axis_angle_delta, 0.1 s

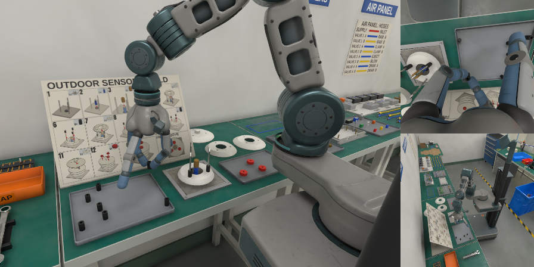R 403 317 94, 0 0 -100, 65 76 0, 6, tips 0 -10 156, 112 0 148, 0 14 156, -112 0 148. Base. Camera -136 396 411, 85 -34 -40, -35 -94 5

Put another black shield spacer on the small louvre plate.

position: 2.2 -4.8 2.0; rotation: 0.01 -0.01 1.00 2.7; gripper: 0.0; thumb: 0.0 0.8 -0.4; index: -0.7 0.0 0.5; middle: 0.0 -1.3 -0.7; ring: 0.7 0.0 0.5
base: 0.0 0.0 0.0
